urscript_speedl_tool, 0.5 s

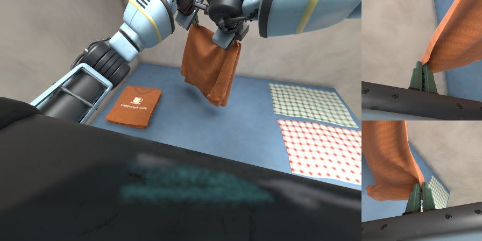R 186 183 484, 42 62 67, 53 -76 37, 5. L 65 180 664, 34 58 74, -53 77 -36, 2. Base. Head 14 54. Camera 1431, 0 81 58, 100 0 0

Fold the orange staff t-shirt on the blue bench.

speedl(in_tool([0.038, 0.056, 0.090, -0.15, 0.24, -0.27]), a=5) # right
rq_move(239) # right
speedl(in_tool([-0.046, -0.006, 0.036, 0.11, -0.25, -0.28]), a=5) # left
rq_move(252) # left
set_base([0.000, 0.000, 0.000])
set_head([0.00, 0.00])
